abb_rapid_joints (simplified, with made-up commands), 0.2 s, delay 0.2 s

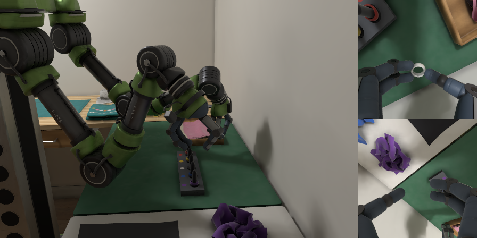R joints 18 27 129 -9 -109 -168, 533 -382 191, 15 0 -99, -81 58 -12, 39, tips 0 -29 129, 12 28 131, -12 28 131. L joints -31 43 74 -41 -103 -113, 656 -40 76, 3 -1 -100, 64 77 1, 17, tips 0 20 129, 12 -14 131, -12 -13 131. Torso joints 484. Base. Camera 465 -1064 509, 3 94 -33, 100 -4 -2
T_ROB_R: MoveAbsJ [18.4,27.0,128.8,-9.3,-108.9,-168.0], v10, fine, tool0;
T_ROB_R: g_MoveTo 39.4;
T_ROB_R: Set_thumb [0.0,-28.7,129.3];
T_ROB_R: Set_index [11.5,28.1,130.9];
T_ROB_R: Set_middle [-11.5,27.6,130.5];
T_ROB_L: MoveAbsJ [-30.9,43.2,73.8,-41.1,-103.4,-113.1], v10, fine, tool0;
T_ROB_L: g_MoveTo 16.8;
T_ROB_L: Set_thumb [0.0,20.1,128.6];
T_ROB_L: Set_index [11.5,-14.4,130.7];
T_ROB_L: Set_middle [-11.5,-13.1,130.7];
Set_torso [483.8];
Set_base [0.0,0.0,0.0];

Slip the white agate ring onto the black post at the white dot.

T_ROB_R: g_MoveTo 39.1;
T_ROB_R: Set_thumb [0.0,-28.4,129.2];
T_ROB_R: Set_index [11.5,28.2,130.8];
T_ROB_R: Set_middle [-11.5,27.7,130.5];
T_ROB_L: MoveAbsJ [-34.7,39.6,81.5,-37.0,-100.1,-125.4], v200, fine, tool0;
T_ROB_L: g_MoveTo 2.2;
T_ROB_L: Set_thumb [0.0,17.2,127.2];
T_ROB_L: Set_index [11.5,-11.9,129.4];
T_ROB_L: Set_middle [-11.5,-11.0,129.8];
